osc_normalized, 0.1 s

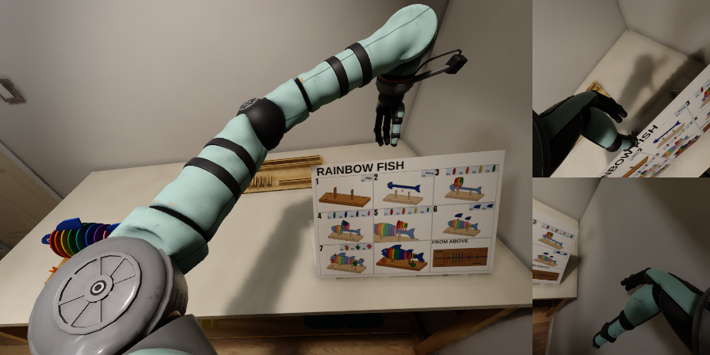R 523 -262 1178, 0 0 -100, 100 0 0, 81, tips 13 -11 103, 18 88 105, 3 89 106. L 621 177 1059, -34 -34 -87, -66 -57 48, 34, tips 12 -16 105, 18 -62 106, 4 -62 106. Base. Head 45 33. Camera 149 63 1334, 49 59 -64, 70 -71 -12

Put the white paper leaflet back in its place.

[0.001, -0.006, -0.002, 0.000, 0.000, 0.000, -1.00, 0.000, 0.000, 0.000, 0.000, 0.000, 0.000, 0.000, 0.000, 0.000, 0.016, -0.052, -0.028, 0.002, 0.012, 0.005, 0.17, 0.000, 0.000, 0.000, 0.000, 0.000, 0.000, 0.000, 0.000, 0.000, -0.001, 0.001, 0.001, 0.000, 0.000]
